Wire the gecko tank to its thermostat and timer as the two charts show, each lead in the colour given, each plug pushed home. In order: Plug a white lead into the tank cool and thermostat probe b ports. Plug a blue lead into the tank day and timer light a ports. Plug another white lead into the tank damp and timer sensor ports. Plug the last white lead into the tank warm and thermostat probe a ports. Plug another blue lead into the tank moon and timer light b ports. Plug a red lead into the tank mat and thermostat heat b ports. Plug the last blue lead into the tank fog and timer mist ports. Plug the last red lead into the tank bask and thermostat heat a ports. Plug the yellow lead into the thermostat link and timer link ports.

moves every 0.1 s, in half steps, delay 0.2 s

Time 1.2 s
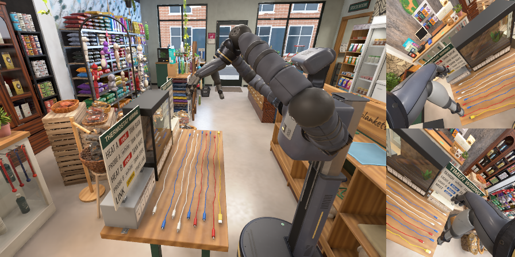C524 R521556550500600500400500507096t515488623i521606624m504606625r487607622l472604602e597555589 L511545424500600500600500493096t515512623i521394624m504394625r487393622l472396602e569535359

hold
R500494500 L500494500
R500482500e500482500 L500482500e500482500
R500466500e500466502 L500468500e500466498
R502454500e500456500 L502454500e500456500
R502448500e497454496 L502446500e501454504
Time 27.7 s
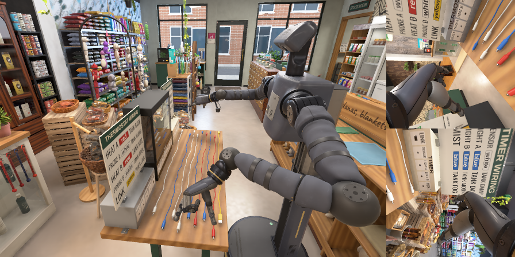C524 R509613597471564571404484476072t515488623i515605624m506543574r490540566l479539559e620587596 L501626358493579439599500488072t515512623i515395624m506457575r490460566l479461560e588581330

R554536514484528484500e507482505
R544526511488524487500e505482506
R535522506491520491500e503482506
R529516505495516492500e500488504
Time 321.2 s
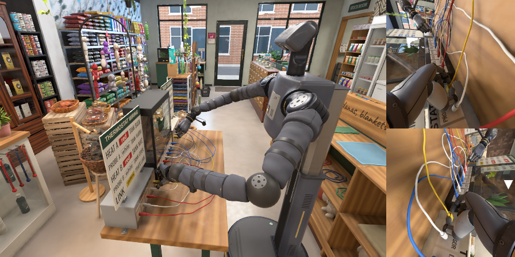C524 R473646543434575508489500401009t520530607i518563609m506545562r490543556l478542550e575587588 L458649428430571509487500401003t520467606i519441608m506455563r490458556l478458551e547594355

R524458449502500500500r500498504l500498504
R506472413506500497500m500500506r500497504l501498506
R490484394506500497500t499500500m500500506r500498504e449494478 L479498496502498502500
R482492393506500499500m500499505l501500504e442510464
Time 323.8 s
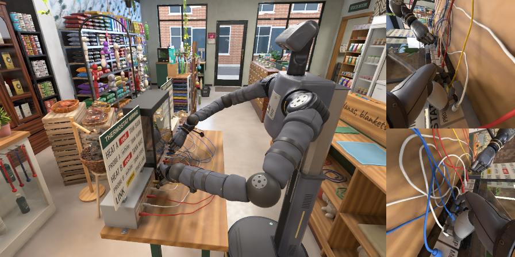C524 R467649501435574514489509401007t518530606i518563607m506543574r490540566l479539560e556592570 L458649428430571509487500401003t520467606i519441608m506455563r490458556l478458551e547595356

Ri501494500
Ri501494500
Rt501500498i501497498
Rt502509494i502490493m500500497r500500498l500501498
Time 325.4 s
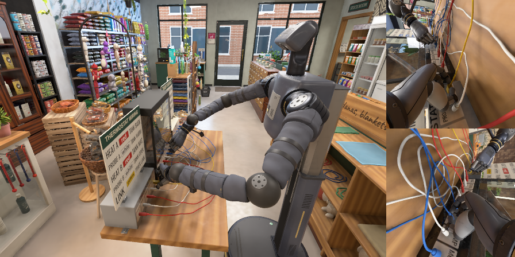C524 R467649501435575514489509401000t517535606i518557609m507544565r490541557l479540552e556592570 L458649428430571509487500401003t520467606i519441608m506455563r490458556l478458551e548594355

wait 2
R494500499t504520487r500502499l500501499
R492500499
R490500499
R486502502
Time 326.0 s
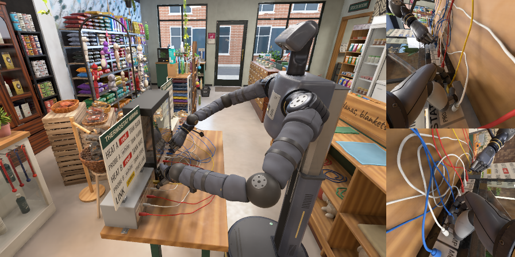C524 R467649501435575514489509401000t517536606i519557609m507545563r490542556l478541551e556592570 L458649428430571509487500401003t520467606i519441608m506455563r490458556l478458551e548594355

R482502502500500502500
R480502504500500504500
R481504506501500508500
R483504506501500510500
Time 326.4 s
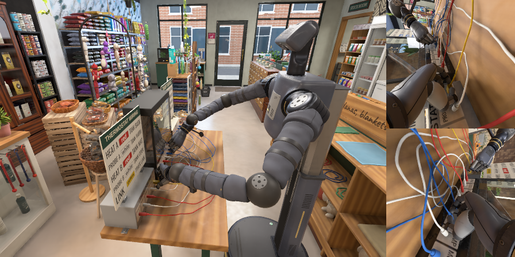C524 R466648501435574514489509401001t519535607i519557608m507545563r490543556l478542551e555592569 L458649428430571509487500401003t520467606i519441608m506455563r490458556l478458551e547595356

R483504506501500508500
hold
hold
R492502503t500516491i503484490 L490500499t500483491i503516490r500499500
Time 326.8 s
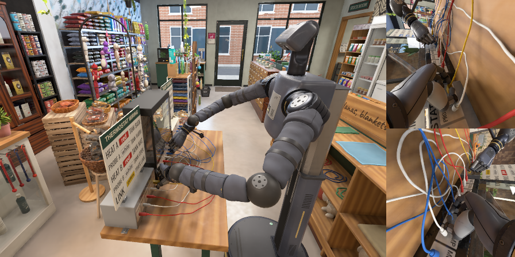C524 R466648501431571514489509401001t520535606i519557608m507545563r490543556l478542551e556593569 L458649428430571509487500401003t520467606i519441608m506455563r490458556l478458551e547595356

R500500502t500506497i501494497 L498500500500500500500t500494497i501506497
R500500502t500499500i500501500 L500498500t500501500i500499500r500501500
R502498500t500498500i500502500 L502496500t500502500i500498500r500501500
R508486499t500496500i499504500 L506486499t500504501i500496500
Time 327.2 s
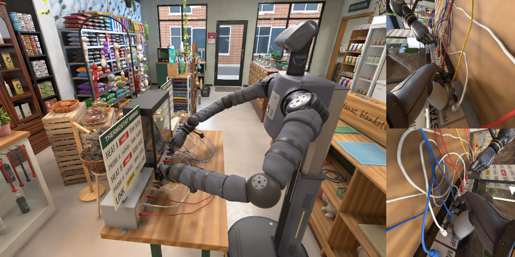C524 R466648501430570514489509401001t520535606i519557608m507545563r490543556l478542551e557594570 L458649428430571509487500401003t520467606i519441608m506455563r490457556l478458551e548594355

R518474498t500495500i499504500 L514476498t500505501i500496500
R536460496t499495501i499507500m500499505r500498504l500498504 L532464496t498505500i499495500m500501505r500500503l500502504
R554452498t498497500m500498507r500499503l500499503 L548454495t498502500m500502507r500501503l500501503
R574458512498510498500m500499509r500498507l501498506 L568454492500492498500t498500499m500501509r500501507l501502506
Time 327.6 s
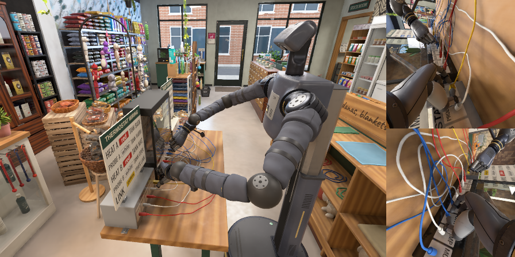C524 R468645501430570514489509401006t520531606i518561608m507545563r490543556l478542551e558593572 L459646428430571509487500401009t520470607i519438608m506455563r490458556l478458551e549593353

R586470531495520494500i500501500r500500504l501499503 L583466489500482496500l501501503
R590484546493526493500m500501504r500500504l500500502 L589480490501474492500m500499504
R589492554491530495500r500500502l500500502 L585490490501470492500r500500502l500500502
R587498557491532495500r500500502 L579496489501466492500r500500502
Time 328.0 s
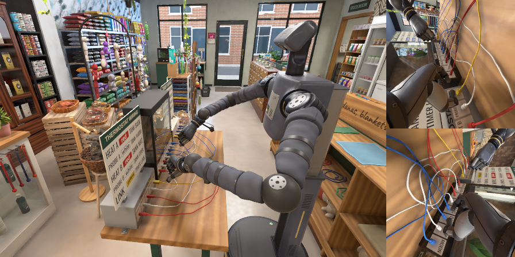C524 R485636505434572519479507402011t518529606i518566608m507543572r490541562l479539556e572593583 L476637425431572502496500400011t518472606i518434608m506457572r490460563l478461556e560586341

R583500557493532495500m500500501 L575496488501466492500m500500501r500500502
R570500550493528495500r500500502l501500502 L563498489501472492500r500500502l501500502
R557502540493522495500r500499501e549476527 L549500492501476494500
R539502528496516496500r500499501 L534500496500484496500
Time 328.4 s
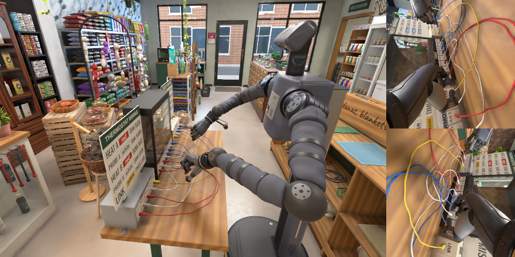C524 R503636516441576528459502409011t518528606i518566608m507544574r490541564l478539558e586593589 L492636423436576489518501402012t518472606i518434608m506456574r490460565l478461558e568588338

R522502518498510498500 L520500498500490498500
R509502509
R502500504 L502502500
hold
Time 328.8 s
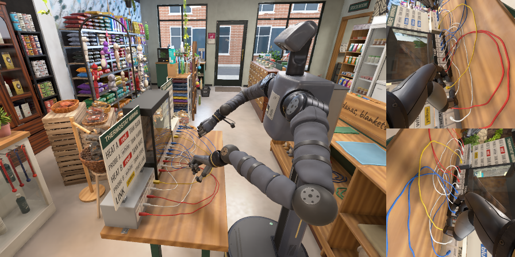C524 R512636523447578532448500415011t518528606i518566608m507544574r490540566l479539559e595589594 L500636421440578481531500405012t518472606i518434608m506456574r490460566l479461559e573590337

L502500500
hold
hold
hold
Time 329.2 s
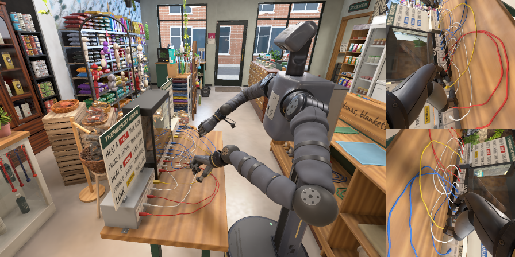C524 R513636524447578533448500415011t518528606i518566608m507544574r490540566l479539559e595588594 L501636421440578481531501405012t518472606i518434608m506456574r490460566l479461559e573590337

hold
hold
hold
hold
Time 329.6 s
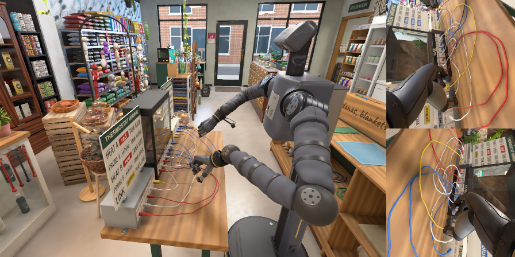C524 R513636524447578533448500415011t518528606i518566608m507544574r490540566l479539559e595588594 L501636421440578481531500405012t518472606i518434608m506456574r490460566l479461559e573590337

done
